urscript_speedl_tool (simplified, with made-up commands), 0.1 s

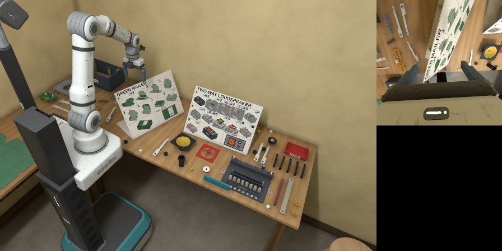R -262 873 1333, 1 100 -1, 91 -1 -42, 110. Base. Camera 2012, 3 68 73, 100 -5 0

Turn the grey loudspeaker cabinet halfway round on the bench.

speedl(in_tool([0.081, -0.211, 0.023, -0.03, 0.00, -0.09]), a=5)
rq_move(0)
set_base([0.000, 0.000, 0.00])
